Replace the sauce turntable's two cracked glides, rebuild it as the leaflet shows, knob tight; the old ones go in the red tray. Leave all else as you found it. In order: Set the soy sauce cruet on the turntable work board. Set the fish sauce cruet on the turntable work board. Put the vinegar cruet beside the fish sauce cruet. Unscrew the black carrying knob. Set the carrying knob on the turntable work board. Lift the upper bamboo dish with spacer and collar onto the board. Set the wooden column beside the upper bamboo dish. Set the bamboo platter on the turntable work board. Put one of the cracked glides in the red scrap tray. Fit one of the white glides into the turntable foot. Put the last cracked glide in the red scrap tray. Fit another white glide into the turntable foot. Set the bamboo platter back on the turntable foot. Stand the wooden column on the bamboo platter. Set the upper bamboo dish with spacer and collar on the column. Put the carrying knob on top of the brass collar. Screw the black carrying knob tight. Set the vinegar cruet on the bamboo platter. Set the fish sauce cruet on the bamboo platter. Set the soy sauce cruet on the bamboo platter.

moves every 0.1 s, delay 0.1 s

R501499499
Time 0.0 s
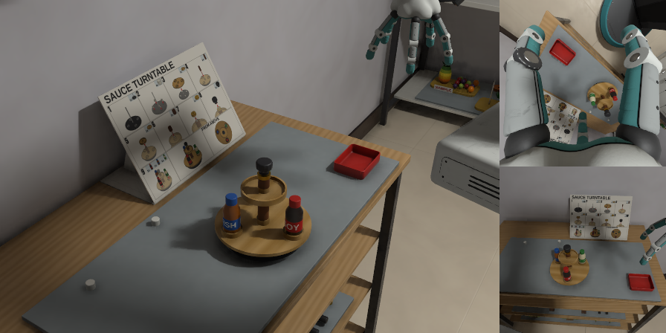C533 R591636577500600500429500430158t500410647i585472647m553573647r447573647l415472647e619512501

Rt500504500i496501500m498497500r502497500l504501500
R501500500t500507500i493502500m496494500r504494500l507502500
Rt500510500i491503500m494492500r506492500l509503500
Rt500510500i490503500m494491500r506491500l510503500
Rt500509500i490504500m494491500r506491500l510504500
Rt500506500i490504500m494491500r506491500l510504500
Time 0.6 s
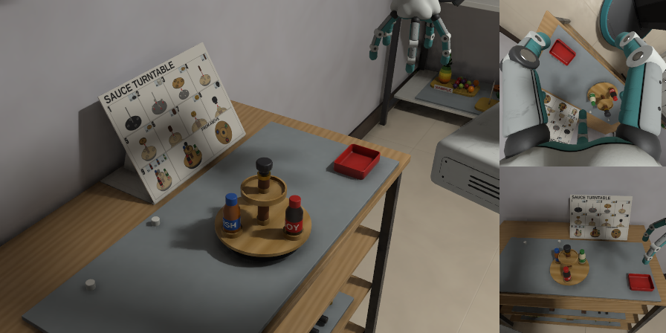C533 R591637577500600500429500430140t500422647i574476647m546563647r454563647l426476647e619512501

Rt500505500i490504500m493491500r507491500l510504500
Rt500505500i490503500m493491500r507491500l510503500
Rt500507500i489503500m493491500r507491500l511503500
R502499498t500508500i489503500m493491500r507491500l511503500
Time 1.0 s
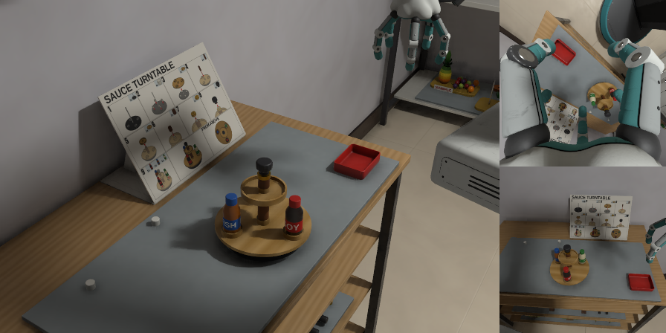C533 R591637577500600500429500430118t500429647i562480647m538552647r462552647l438480647e619512501

Rt500508500i489503500m493491500r507491500l511503500
Rt500508500i489504500m493491500r507491500l511504500
Rt500509500i489504500m493490500r507490500l511504500
Rt500509500i489504500m493490500r507490500l511504500
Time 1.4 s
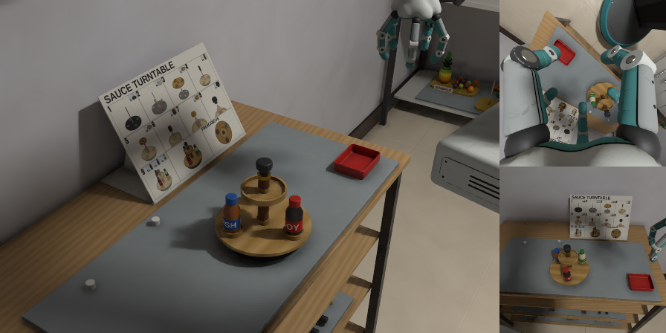C533 R591637577500600500429500430094t500439647i550484647m530542647r470542647l450484647e619512501

Rt500509500i489504500m493490500r507490500l511504500
Rt500509500i488504500m493490500r507490500l512504500
Rt500510500i488504500m493490500r507490500l512504500
Rt500511500i488504500m493490500r507490500l512504500
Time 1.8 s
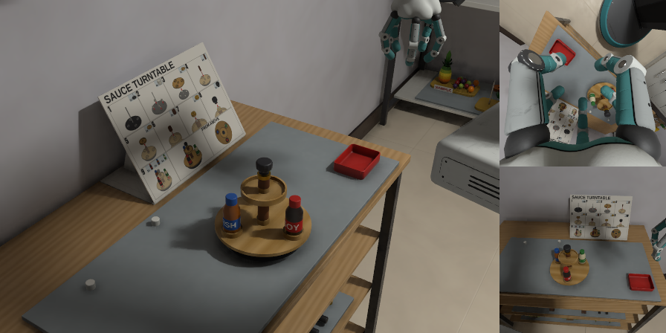C533 R591637577500600500429500430068t500450647i537488647m522531647r478531647l463488647e619512501

Rt500512499i488504499m493490499r507490499l512504499
Rt500512499i494502499m496495499r504495499l506502499 B500502500
Rt500512500i495501500m497496500r503496500l505501500 B502510500
Rt500511500m499498500r501498500 B504523500
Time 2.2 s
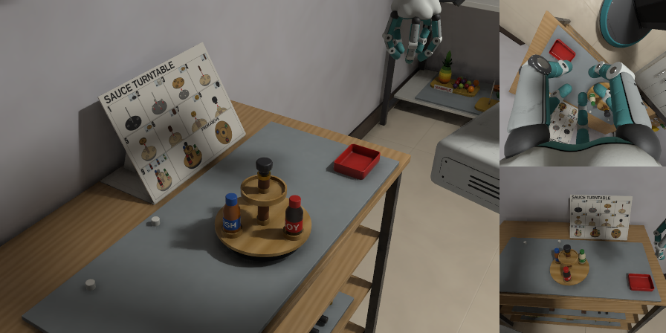C533 R591637577500600500429500430043t500464646i526492647m516521647r484521647l474492647e617512500

Rt500502500i497501499m498497499r502497499l503501499 B506536500
Rt500509495i484505492m490487492r510487492l516505492 B508547500
Rt500502500i499500500m499500500r501500500l501500500 B510555500
Rt500503501m502502501r498502501 B511559500
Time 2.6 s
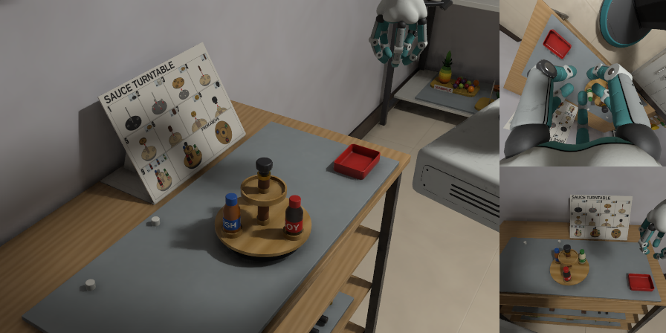C533 R576637567500600500429500430025t500474644i517494644m510515643r490515643l483494644e601512489

B511560500
Rt500502499i497501499m499498499r501498499l503501499 B510559500
Rt500502500i502500500m501502501r499502501l498500500 B509554500
Rt500501500 B508545500
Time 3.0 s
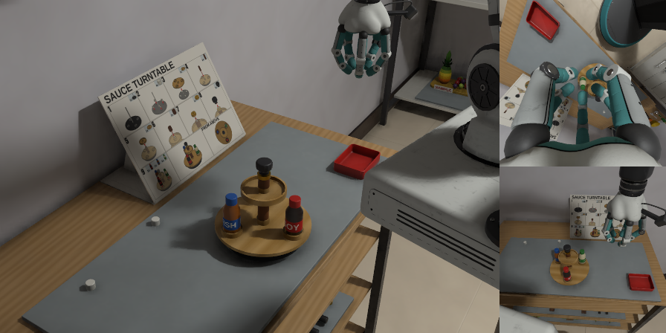C533 R554637552500600500429500430029t500475646i520493646m513517645r487517645l480493646e580512475

B506534500
B504522500
B502510500
hold
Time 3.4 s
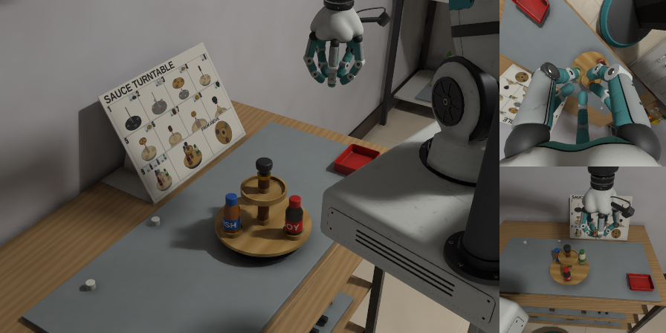C533 R543637544500600500429500430033t500476646i523493646m514520647r486520647l477493646e571512469

hold
hold
hold
R500500499
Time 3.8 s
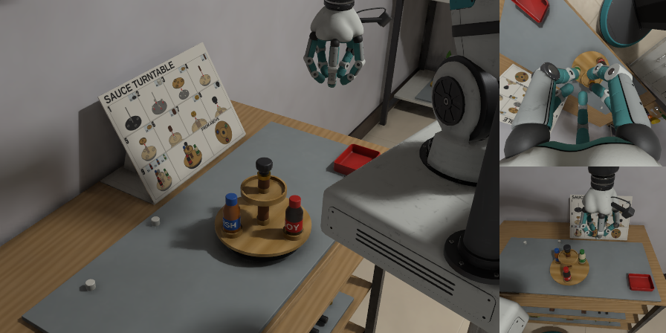C533 R544637545500600500429500430033t500476646i523493646m514520647r486520647l477493646e571512469

R501503499e500504500
R502509500e500510500
R502515500e500516500
R501521499e500520501
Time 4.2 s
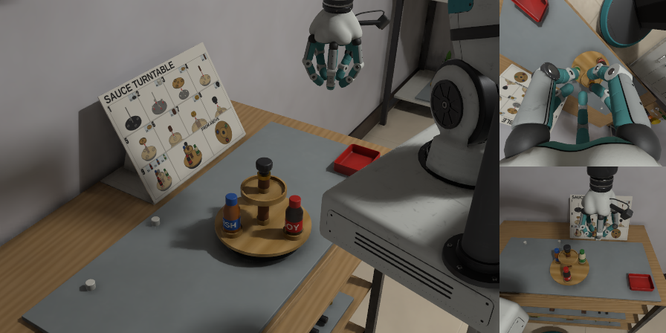C533 R544640545500600500429500430033t500476646i523493646m514520647r486520647l477493646e571516469

R501526499e499522503
R501523499e499522502
R501520499e500521500
R501520499e500521500
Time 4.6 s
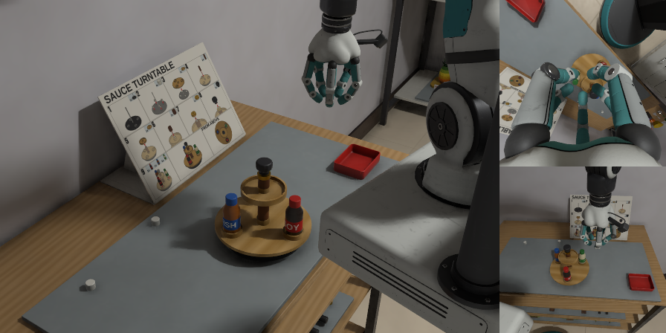C533 R544650545500600500429500430033t500476646i523493646m514520647r486520647l477493646e571525470

R501521499e500521500
R501520500e500521500
R501520500e500521500
R501519499e500521499
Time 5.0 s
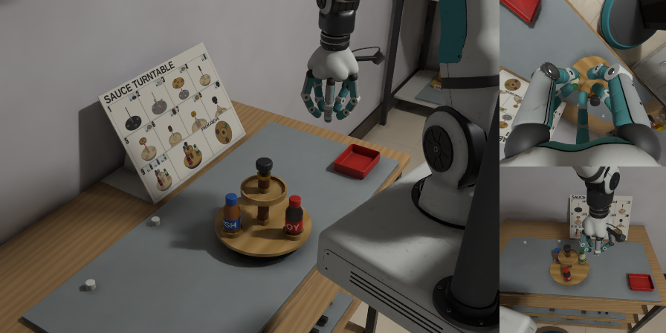C533 R544659545500600500429500430033t500476646i523493646m514520647r486520647l477493646e571534470

R501519499e500521499
R501520499e500521500
R501519499e500520500
R501515499e501519497
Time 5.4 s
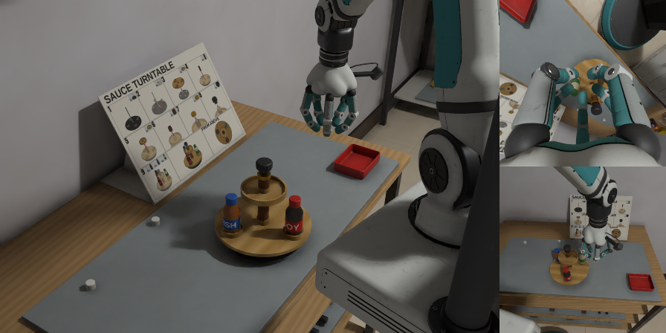C533 R544669544500600500429500430033t500476646i523493646m514520647r486520647l477493646e571543470

R501508500e501514497
hold
hold
hold
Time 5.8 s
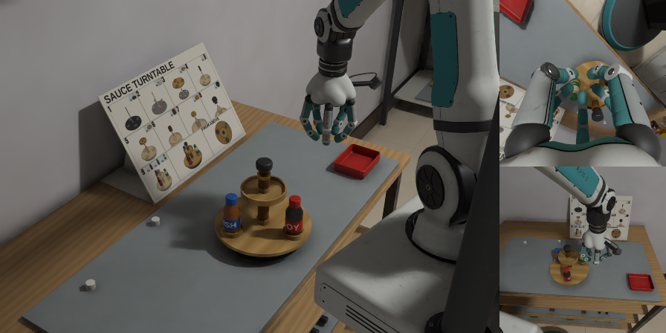C533 R544672545500600500429500430033t500476646i523493646m514520647r486520647l477493646e571547469

R501500499
hold
R500500498500502500500
R498501496500505500500
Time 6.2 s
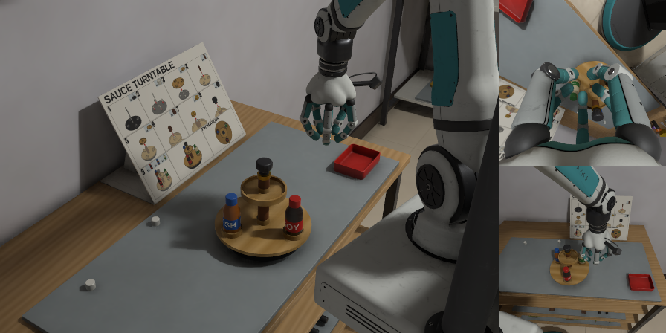C533 R544672544500600500428500431033t500476646i523493646m514520647r486520647l477493646e571547469

R496502494500509500500
R494504491500513500500
R492505488500516500500
R491505488500518500500
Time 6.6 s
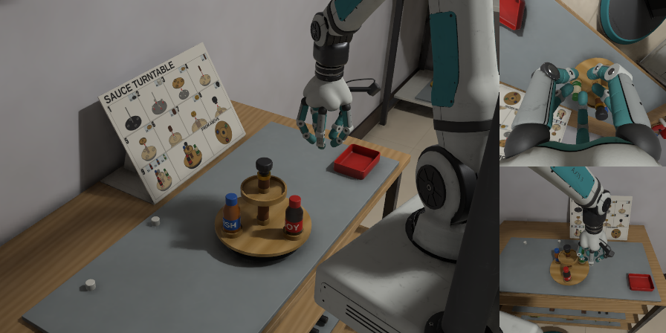C533 R541673541500600500416500445033t500476646i523493646m514520647r486520647l477493646e571547468

R492505488500518500500
R492505487500518500500
R492505488500518501500
R491505488500518501500
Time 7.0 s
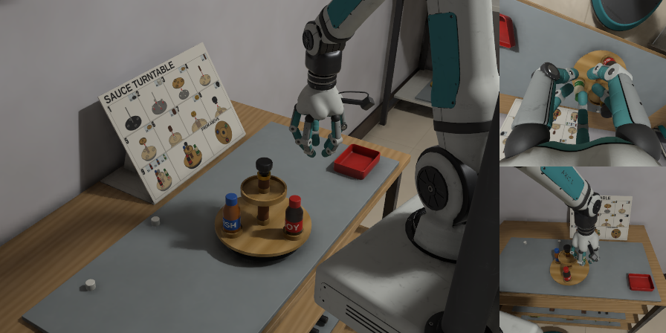C533 R537676536500600500405500470033t500476646i523493646m514520647r486520647l477493646e569546466

R491505488500518500500
R491505488500518500500
R492505487500518500500
R492505487500518500500
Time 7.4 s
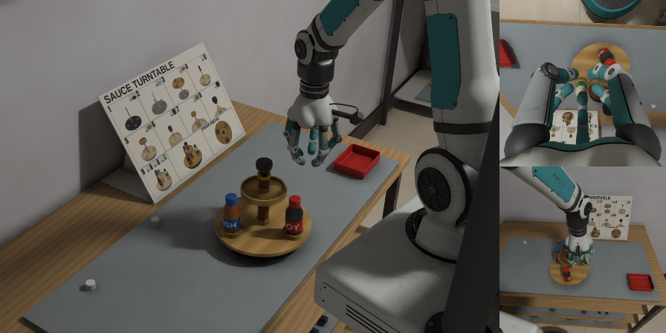C533 R533678530501600500400501497033t500476646i523493646m514520647r486520647l477493646e568546465

R491505488500518501500
R492505488500518501500
R492505488500518500500
R491505488500518500500
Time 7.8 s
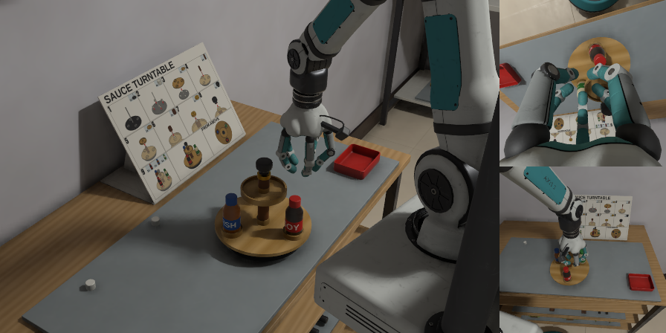C533 R529681525500600500403500525033t500476646i523493646m514520647r486520647l477493646e567546464

R491505488500518500500
R492505488500517501500
R494504490500515501500
R496503493500511500500
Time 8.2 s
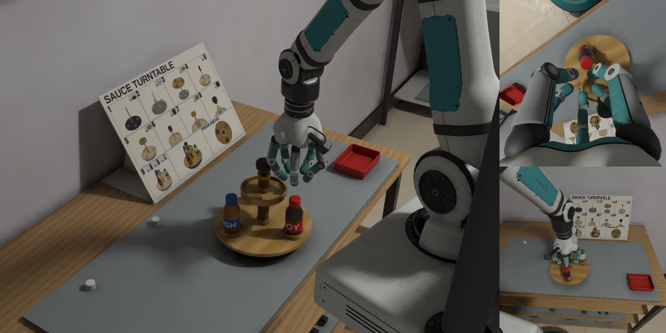C533 R525683520500600500413500549033t500476646i523493646m514520647r486520647l477493646e565546463

R498501496500507500500
R499500498
hold
hold
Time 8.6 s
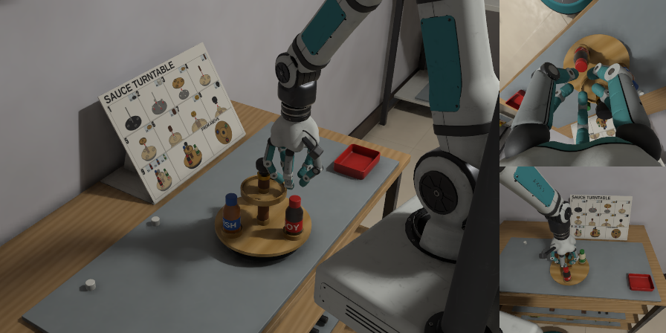C533 R524684519500600500416500554033t500476646i523493646m514520647r486520647l477493646e565546463

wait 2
R503506498
R504513496
R505520495
R504523495
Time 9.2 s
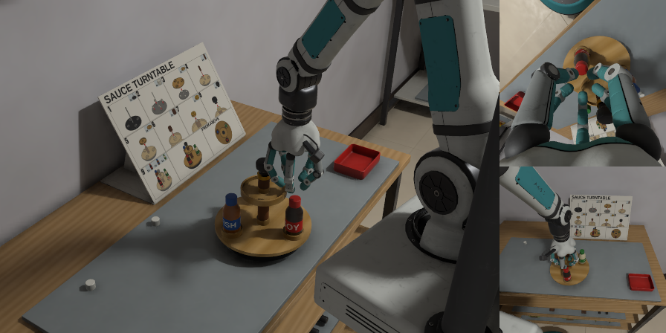C533 R524688518500600500416500554033t500476646i523493646m514520647r486520647l477493646e563548466

R503519496
R502512498t500501500i499500500m499499500r501499500l501500500
R502506500t500504500i496501500m497496500r503496500l504501500
R501503500
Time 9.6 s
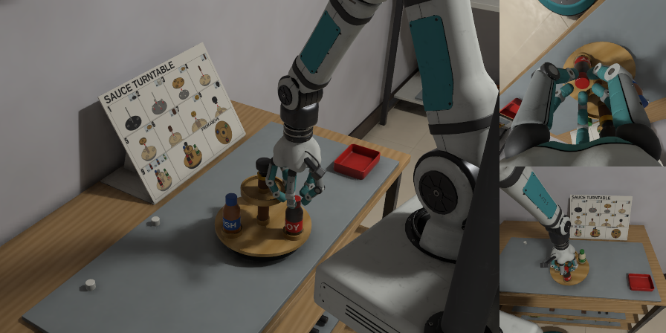C533 R525695517500600500416500554032t500476646i523493646m514520647r486520647l477493646e560550470

Rt500504500i496501500m497496500r503496500l504501500
Rt500504500i495501500m497496500r503496500l505501500
Rt500504500i495501500m497496500r503496500l504501500
Rt500499500i495502500m500499500r500499500l502501500
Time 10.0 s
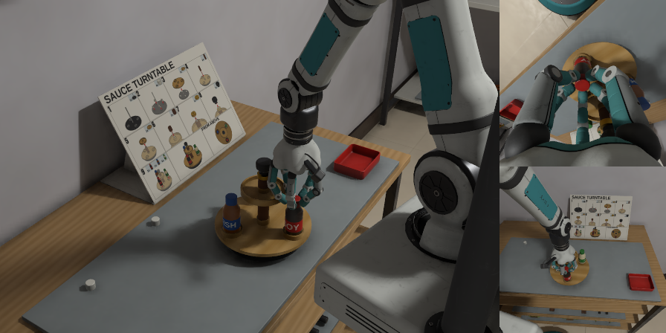C533 R525696517500600500416500554023t500480647i519494647m511516647r489516647l481494647e560550470

R502498500t500504498i494502497m496494497r504494497l506502497
R502492500t500511494i487505491m491488491r509487491l514505491
R501484499t500517491i479507486m487481486r514481486l522507486
R499480495500503500500t500516491i479507486m487481486r514481485l522507486
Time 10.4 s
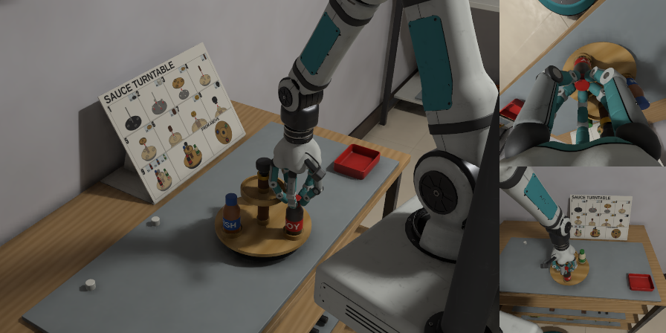C533 R525694517500600500416500554020t500481646i517494646m510514647r490514647l482494646e562548467

R497482489500506500500
R493490479499508500500m487482487
R488499469499510500500i480506487
R482501462500512500500
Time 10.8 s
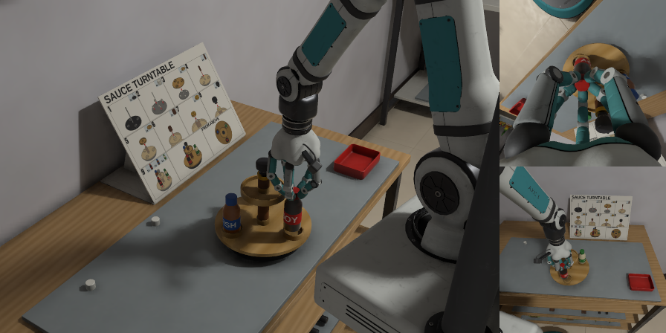C533 R523688510500600500421500562019t500481646i517495646m510514646r490514646l483494646e563546461

R477500459500513501500
R474502460500514501500
R472507463500514500500
R471517468499514500500
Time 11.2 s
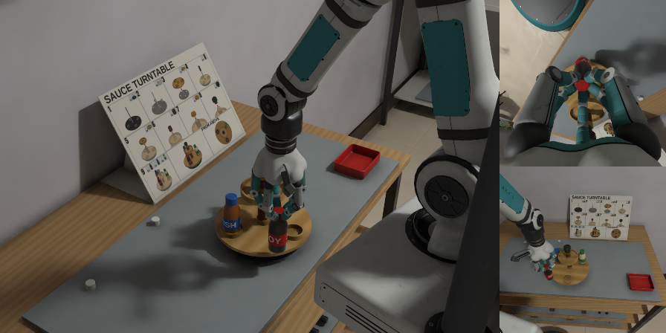C533 R512690493500600501435500576019t500481646i517494646m510514646r490514646l483494646e560546455

R473525475499514501500
R481528484499512501500
R489526491499509501500
R496520496500505501500
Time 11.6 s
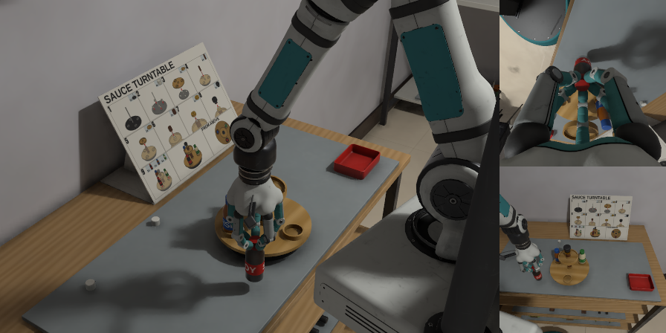C533 R502700483501600500451500587019t500481646i517494646m510514646r490514646l483494646e547551459

R499513499500502501500t500512494i485505491m490487491r509486491l516504491
R501506500t500504498i495502497m496495497r503495497l506502497
Rt500499500i501500500m501500500r500501500l499500500
hold
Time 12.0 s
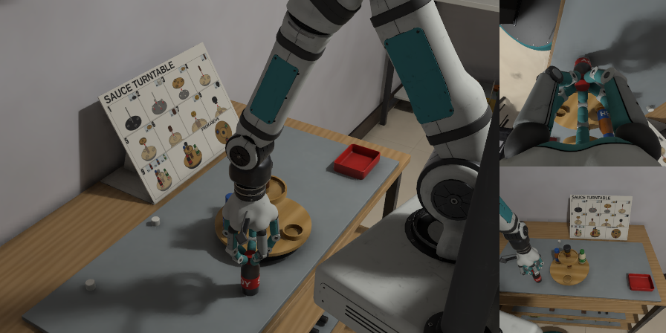C533 R501705483500600500454500589020t500481646i518494646m510514647r490515647l482494646e544553460

Rt500499500m500501500r500501500
Ri500500499m500501500r499500500l499500500
Rt500497499i502499499m501502499r498502499l497499499
Rt500496499i504498499m502503499r497503499l496498499
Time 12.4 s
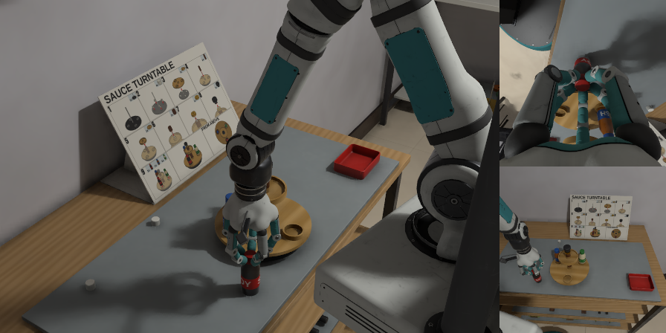C533 R501706483500600500454500589024t500479646i519494646m511516647r489516647l480494646e544553460

Rl497499500
Rt500499500i502499500
Rt500500501i501500501m502502501r499502501
Ri501500501
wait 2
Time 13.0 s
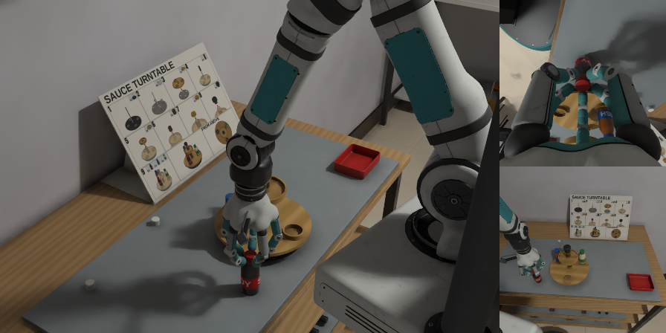C533 R501706483500600500454500589032t500476647i523492646m514519647r486520647l477493646e544553460

hold
hold
hold
R501499501
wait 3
R502491500
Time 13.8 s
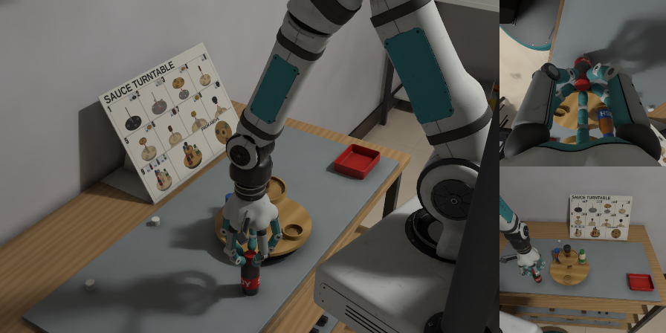C533 R501706483500600500454500589032t500476647i523492646m514519647r486520647l477493646e544553460

R501481501
R500475507500503500500
R497474516500506500500
R493475529500509500500
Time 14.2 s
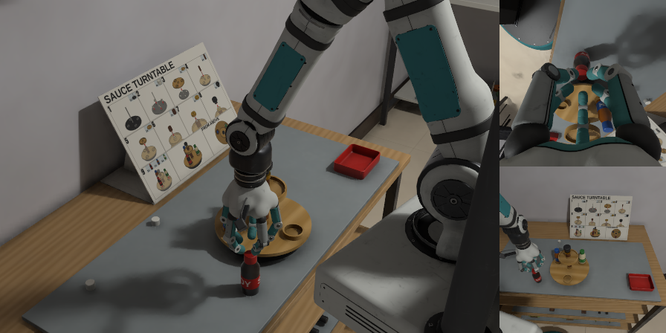C533 R500696486500600500458500591032t500476647i523492646m514519647r486520647l477493646e550549458

R490478538500510500500
R489481544500510500500
R489484545500510500500
R489486544500510500500
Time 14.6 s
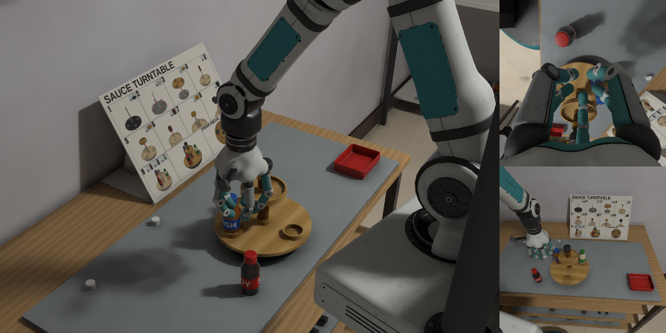C533 R495688504500600499472500596032t500476647i523492646m514519647r486520647l477493646e551550463

R489488541501509500500
R493492531501507500500
R496495520500505500500
R499497510
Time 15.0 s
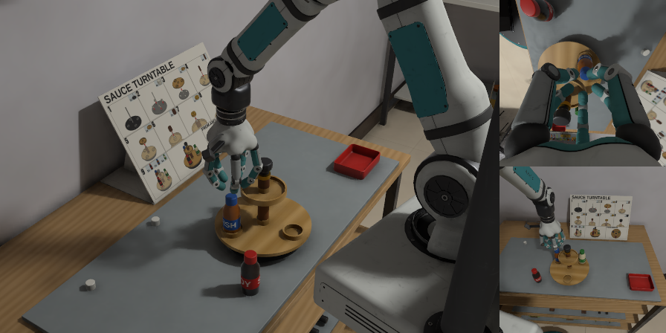C533 R491684518500600499483501598032t500476647i523492646m514519647r486520647l477493646e548553469

R501498503501501500500
R501499500
hold
R501501500
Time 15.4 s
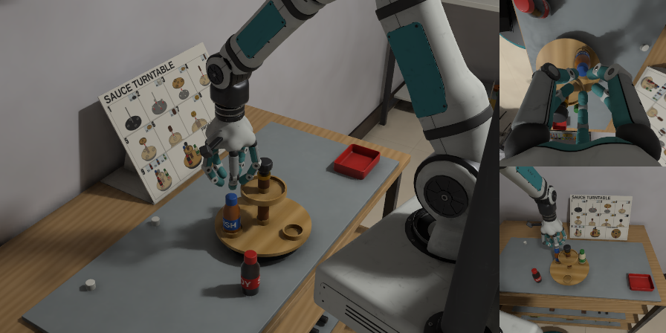C533 R491684519500600500483500599032t500476647i523492646m514519647r486520647l477493646e548553469

R502510500
R502519499
R501524499
R501522499t500502500i499500500m499498500r501498500l501500500
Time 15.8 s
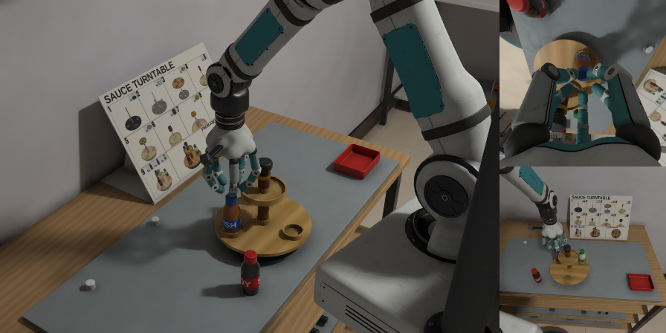C533 R491691519500600500483500599032t500476647i523492646m514519647r486520647l477493646e545556472

R501514500t500505500i496501500m497496500r503495500l504501500
R501506500
R502501500t500505500i496502500m496496500r503495500l504501500
R502500499t500505500i496502500m496495500r503495500l505501500
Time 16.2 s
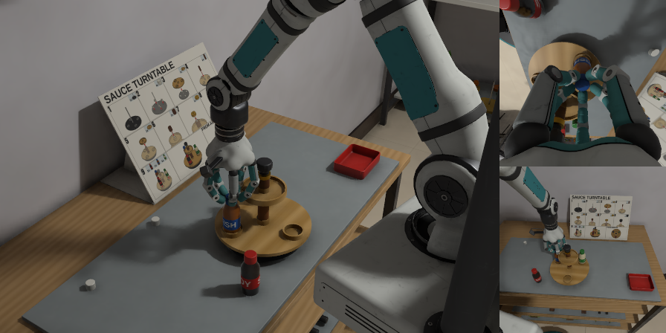C533 R491696519500600500483500599023t500480647i520493646m512516647r489516647l480494647e543558473

Rt500500499i496502500r500499499l505501500
Rt500499499i495501500m500499499l501500500
R502499500t500506497i495501497m495494496r505493496l506502497
R502491500t500513495i488504493m490487491r510486492l514505492
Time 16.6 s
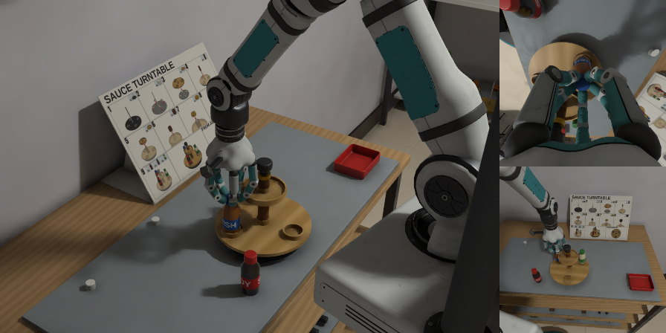C533 R491695519500600500483500599022t500480646i517494647m511515647r488516647l481494647e543558473

R501482501t500517493i482506488m487482487r514481488l520507488
R497474504500503501500t500513494i485505491m489485490r511485490l516506490
R492472508500507500500t500513493i484505490m489484489r512484489l517506490
R485477518500510500500t500515491i482506489m487482487r513482487l519506488
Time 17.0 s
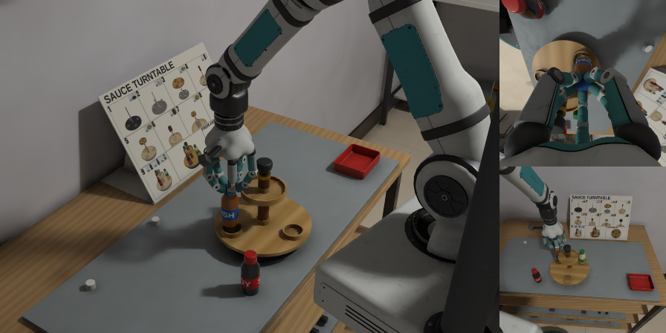C533 R489686520500600500488500599019t500482647i517495646m510514647r490515647l483494647e546555471

R478485528500511500500t500516491i480506488m486481486r514480486l521506487
R476494537500512500500t500517490i480507487m485480485r514479485l521507486
R477500541500513500500
R479508541500514501500m486480485
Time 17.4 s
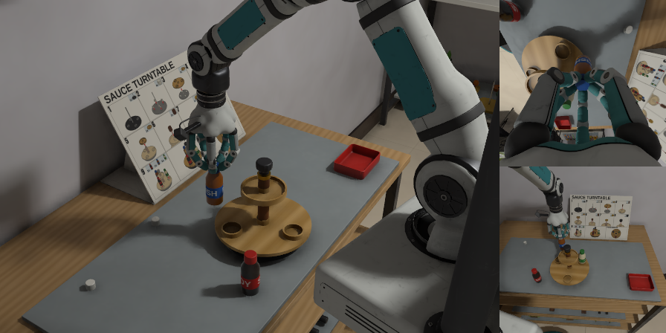C533 R478683535500600500507500600019t500483647i517495646m510514647r490514647l483494646e540562478

R481516539500513501500
R484526532500513500500
R486534523501513500500
R490535514501511501500
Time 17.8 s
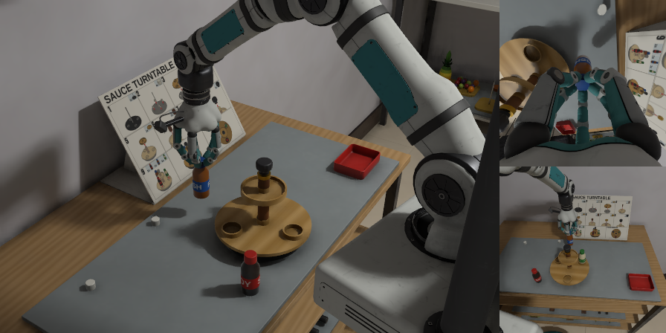C533 R470694549501600499527501596019t500483647i517495646m510514647r490514647l483494646e532577489

R495531506501508501500
R499522501501505501500
R500513500t500513493i485505491m489484489r512484489l516505491
R501505500t500505498i495502497m496494497r504494497l506502497
